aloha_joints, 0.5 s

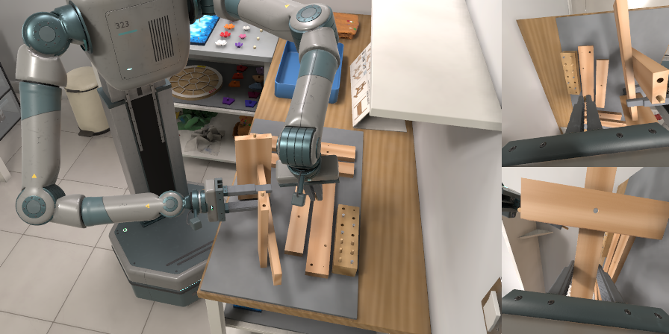R joints 31 28 -67 103 -12 0 -38, 575 106 931, 45 89 0, 0 0 -100, 50. L joints 98 10 -111 61 -82 100 11, 709 155 1033, -14 39 -91, -62 -75 -22, 6. Torso joints 770. Base. Camera 1206 -343 1818, -60 38 -71, 54 84 -1
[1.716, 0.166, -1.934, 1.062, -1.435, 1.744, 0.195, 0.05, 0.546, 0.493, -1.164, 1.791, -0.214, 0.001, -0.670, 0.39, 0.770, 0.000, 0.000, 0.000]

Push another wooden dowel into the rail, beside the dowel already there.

[1.827, 0.205, -1.767, 1.246, -1.303, 1.611, 0.506, 0.00, 0.546, 0.493, -1.163, 1.792, -0.214, -0.001, -0.670, 0.31, 0.771, 0.000, 0.000, 0.000]
